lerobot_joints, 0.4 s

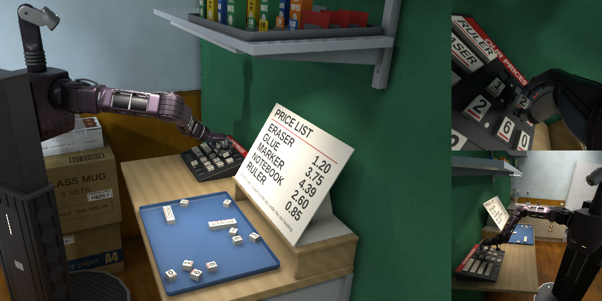R joints 85 70 -118 96 15 -62 103, 516 -474 86, 18 -34 -92, 74 -57 36, 21, tips 13 22 104, 20 57 105, 5 56 105, -9 35 47, -18 35 43. Torso joints 697. Base. Camera -800 -1221 758, 80 45 -40, 49 -87 1
{"j1.pos": 84.6, "j2.pos": 70.1, "j3.pos": -118.0, "j4.pos": 96.0, "j5.pos": 14.8, "j6.pos": -61.6, "j7.pos": 102.9, "grip.pos": 27, "thumb_x.pos": 12.8, "thumb_y.pos": 22.3, "thumb_z.pos": 104.3, "index_x.pos": 19.8, "index_y.pos": 56.6, "index_z.pos": 105.2, "middle_x.pos": 5.0, "middle_y.pos": 56.2, "middle_z.pos": 105.3, "ring_x.pos": -8.6, "ring_y.pos": 35.1, "ring_z.pos": 47.0, "little_x.pos": -18.2, "little_y.pos": 35.2, "little_z.pos": 42.6, "t1.pos": 696.8, "forward.pos": 0.0, "left.pos": 0.0, "turn_left.pos": 0.0}

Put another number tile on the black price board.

{"j1.pos": 83.4, "j2.pos": 69.4, "j3.pos": -117.6, "j4.pos": 94.4, "j5.pos": 15.9, "j6.pos": -59.4, "j7.pos": 103.6, "grip.pos": 8, "thumb_x.pos": 13.8, "thumb_y.pos": 35.0, "thumb_z.pos": 100.3, "index_x.pos": 19.4, "index_y.pos": 50.3, "index_z.pos": 103.2, "middle_x.pos": 5.3, "middle_y.pos": 48.8, "middle_z.pos": 102.4, "ring_x.pos": -8.8, "ring_y.pos": 35.3, "ring_z.pos": 46.9, "little_x.pos": -17.8, "little_y.pos": 35.3, "little_z.pos": 42.5, "t1.pos": 696.8, "forward.pos": 0.0, "left.pos": -0.1, "turn_left.pos": 0.0}
